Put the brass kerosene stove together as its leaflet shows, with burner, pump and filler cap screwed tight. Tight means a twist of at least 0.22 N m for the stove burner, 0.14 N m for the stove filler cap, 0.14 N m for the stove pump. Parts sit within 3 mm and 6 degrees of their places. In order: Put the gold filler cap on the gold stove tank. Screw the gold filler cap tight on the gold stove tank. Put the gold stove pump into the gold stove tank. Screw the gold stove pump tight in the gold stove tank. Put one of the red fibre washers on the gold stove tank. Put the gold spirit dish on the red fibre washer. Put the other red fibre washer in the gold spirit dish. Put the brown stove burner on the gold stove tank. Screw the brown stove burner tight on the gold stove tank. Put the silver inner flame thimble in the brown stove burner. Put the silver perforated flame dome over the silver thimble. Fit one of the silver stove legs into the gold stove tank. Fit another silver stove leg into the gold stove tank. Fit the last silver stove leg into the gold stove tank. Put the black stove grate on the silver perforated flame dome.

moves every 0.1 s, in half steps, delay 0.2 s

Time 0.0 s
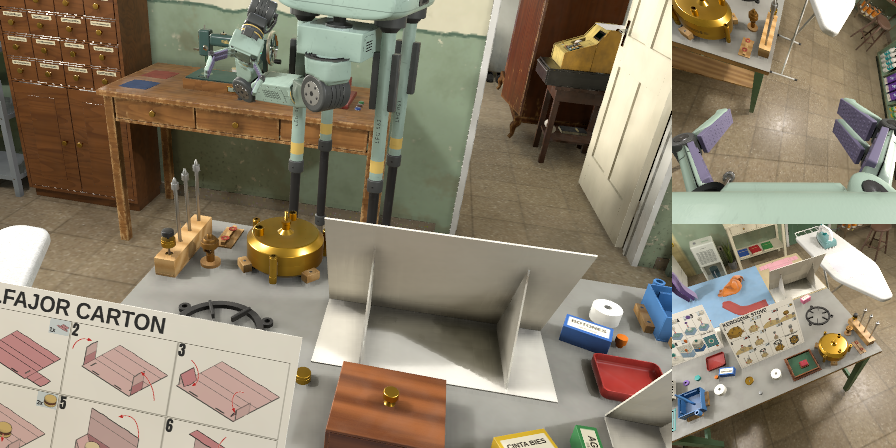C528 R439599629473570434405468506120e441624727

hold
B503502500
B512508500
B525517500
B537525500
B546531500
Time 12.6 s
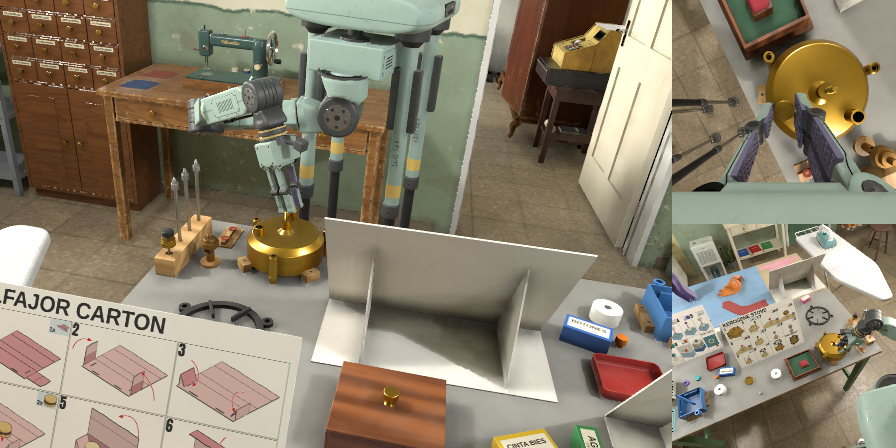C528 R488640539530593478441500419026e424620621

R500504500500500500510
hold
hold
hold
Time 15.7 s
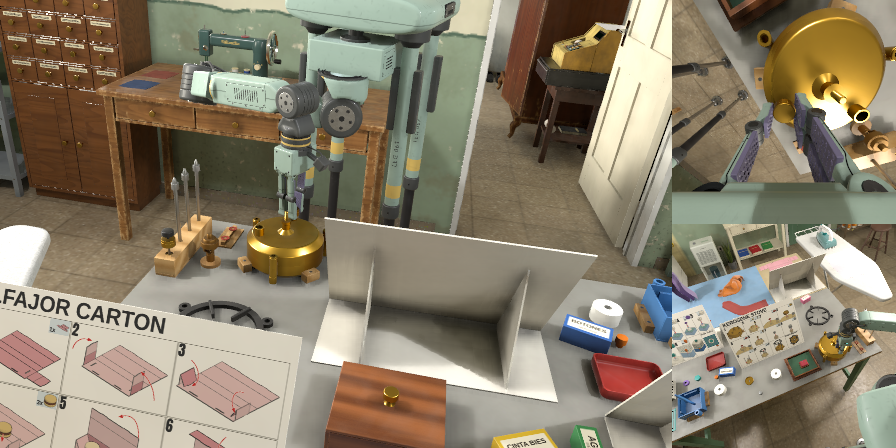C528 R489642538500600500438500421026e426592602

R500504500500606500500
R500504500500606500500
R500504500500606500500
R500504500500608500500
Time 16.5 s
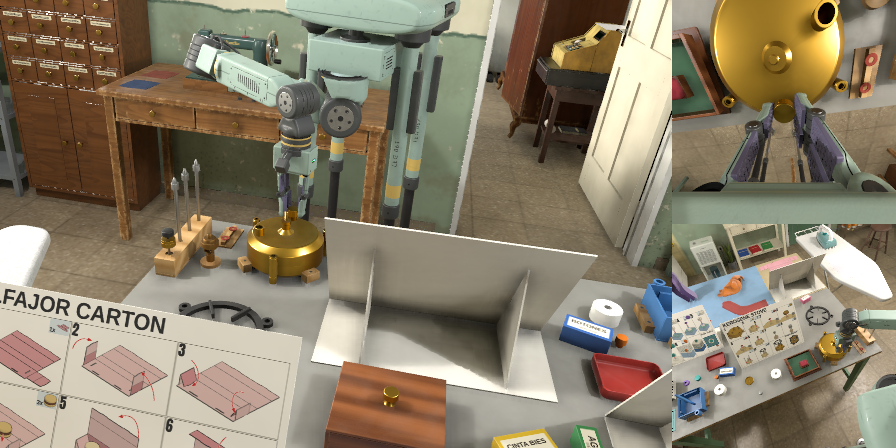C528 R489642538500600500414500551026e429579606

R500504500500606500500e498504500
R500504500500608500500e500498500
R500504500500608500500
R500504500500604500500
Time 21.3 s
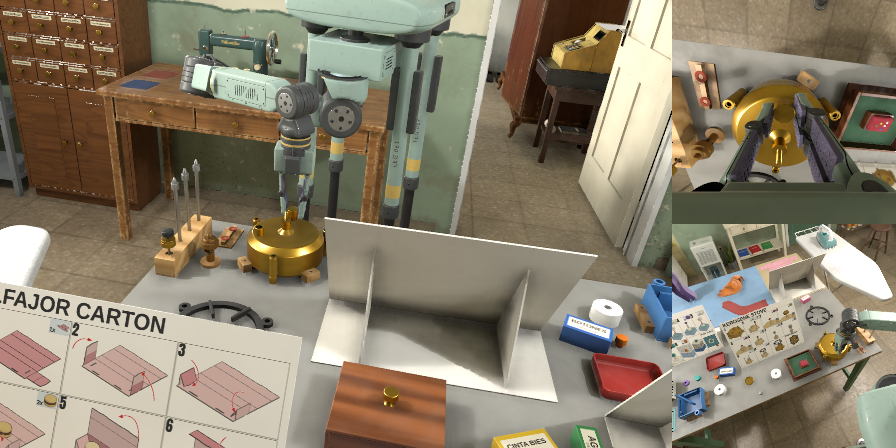C528 R489642538500600500596500470026e427586604

R500500500500618500500
R500500500500618500500e510464510
R500500500500616500500e502492502
R500500500500618500500e502498498
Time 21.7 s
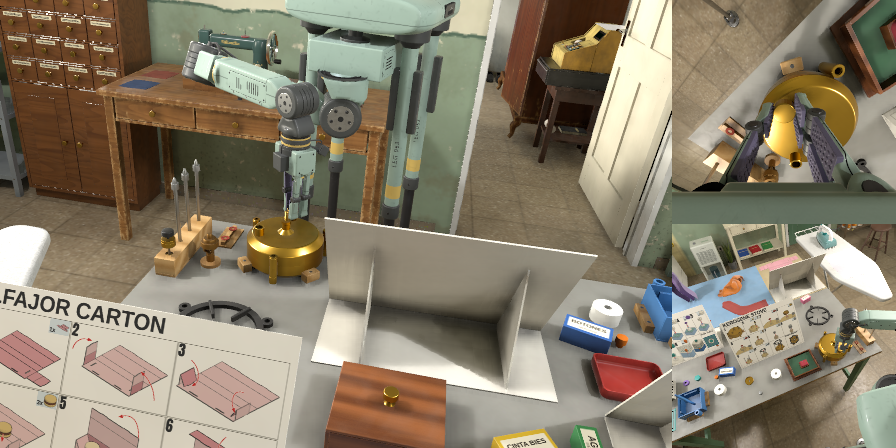C528 R489642538500600500543500410026e429579606

R500500500500618500500e500502498
R500500500500616500500e500500500
R500500500500616500500e500502498
R500500500500616500500e502496500
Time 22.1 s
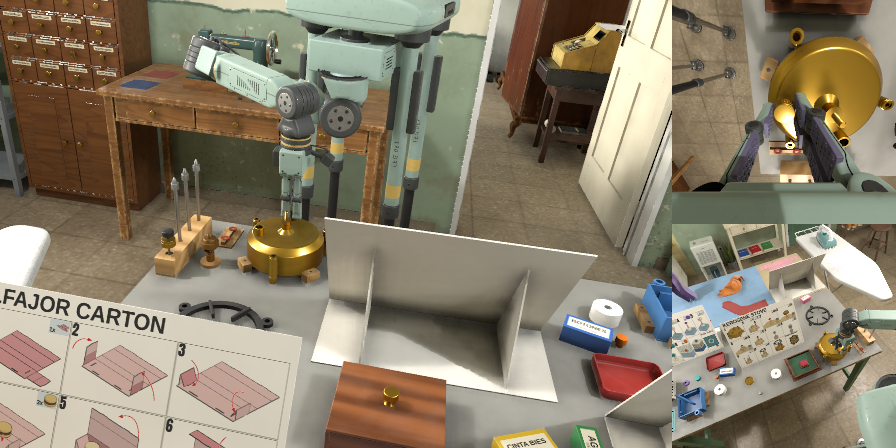C528 R489642538500600500463500407026e429579606

R500500500500616500500e500500500
R500500500500614500500e500498500
R500500500500614500500e496510498
R500500500500616500500e500498500
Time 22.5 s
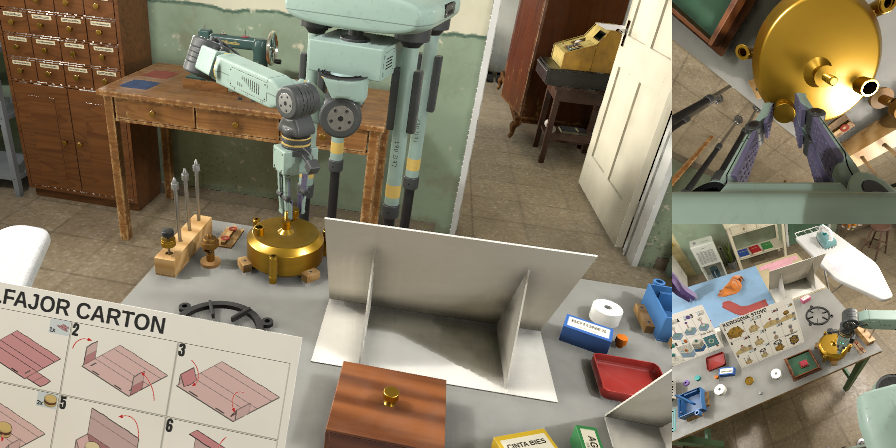C528 R489642538500600500407500464026e429578606

R500500500500616500500e498506498
R500500500500618500500e502494502
R500500500500618500500e498506500
R500500500500618500500e502492502
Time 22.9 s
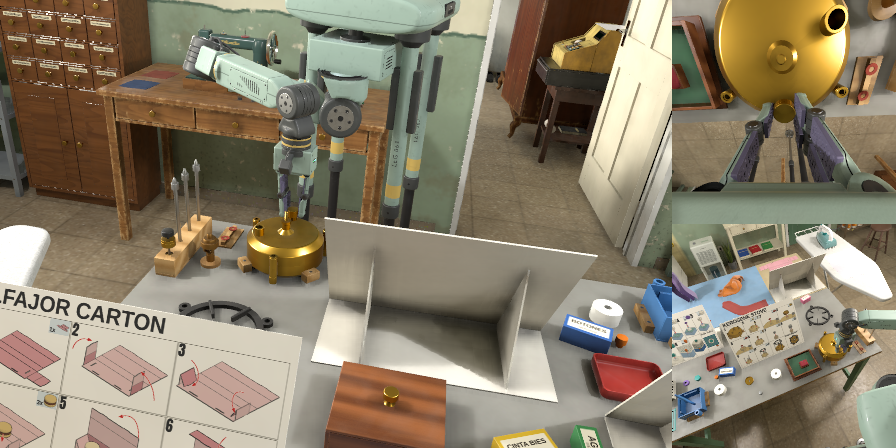C528 R489642538500600500410500544026e429579606

R500500500500614500500e498504498
R500500500500618500500e500492504
R500500500500616500500e506482506
R500500500500618500500e502488506
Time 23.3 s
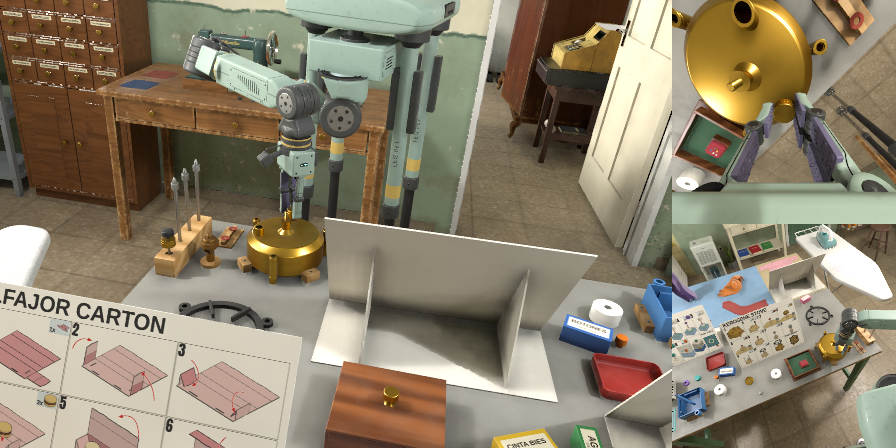C528 R489642538500600500481500598026e429579606

R500500500500610500500
R500500500500572500500
hold
hold
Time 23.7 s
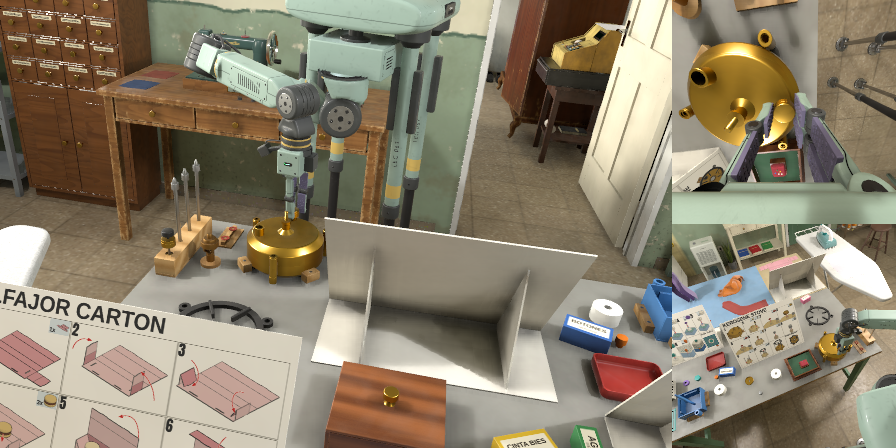C528 R489642538500600500547500588026e431574607

hold
R500500500500502500510
R500500500500496500509
R500500500500458500500e488528496
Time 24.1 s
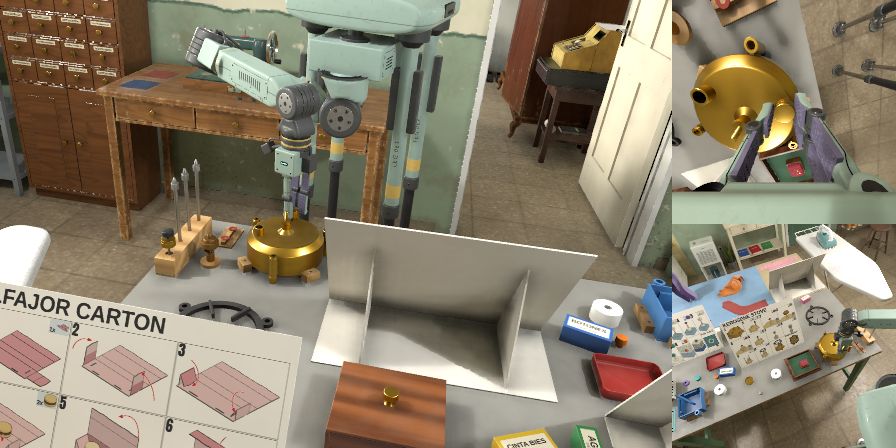C528 R489642538500600500552500585026e431574607

R500500500500412500500
R500500500500388500500
R500500500500382500500
R500502502500382500500e486556486
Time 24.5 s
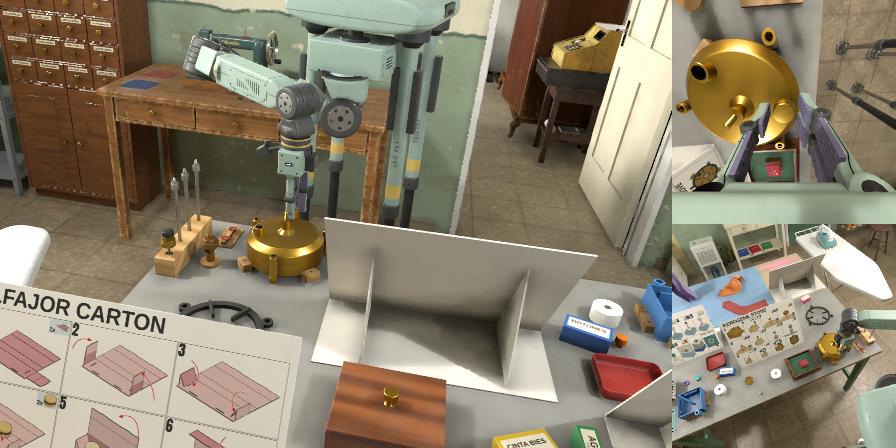C528 R489642538500600500505500600035e428581605

R500502500500382500500
R500500500500384500500
R500500500500382500500
R500500500500380500500e498524490
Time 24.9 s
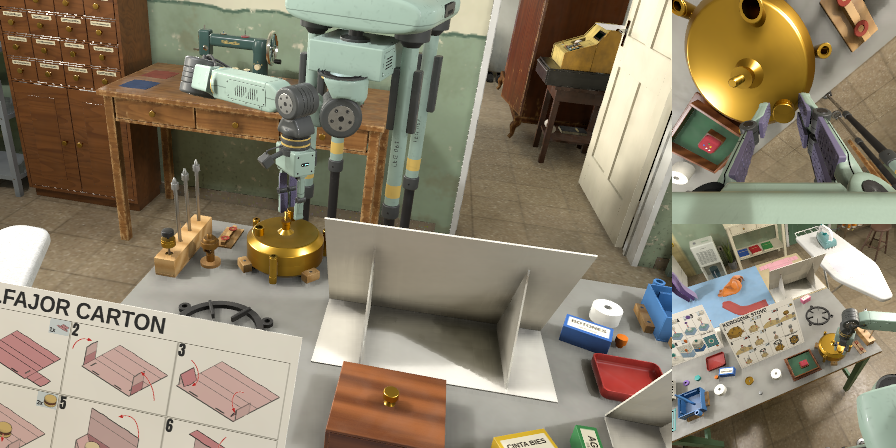C528 R489642538500600500430500571035e426591603

R500500500500384500500e500506496
R500500500500384502500e500502496
R500500500500384500500e500496502
R500500500500382500500
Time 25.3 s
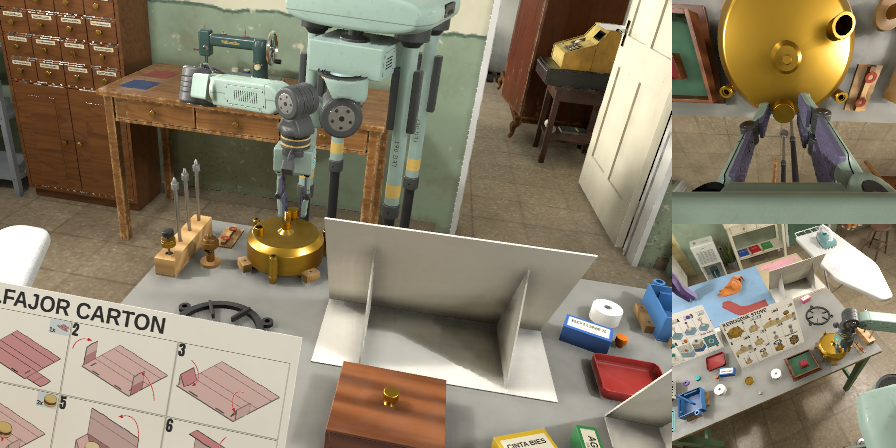C528 R489642538500600500400500496035e425595601

R500500500500382500500e500496502
R502500500500384500500e500500498
R500500500500384500500e500492504
R500500500500382500500e500500500
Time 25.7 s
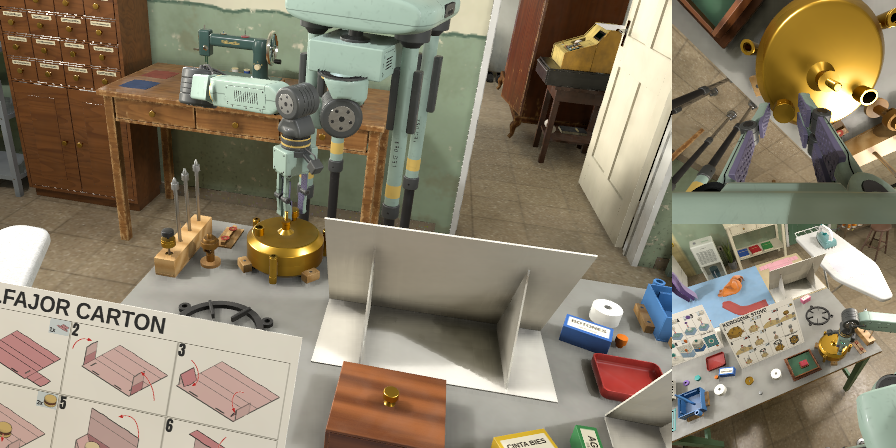C528 R489642538500600500436500423035e425595601

R498500500500382500500e500502500
R500500500500384500500e500496502
R500500500500384500500
R500500500500384500500e500496502
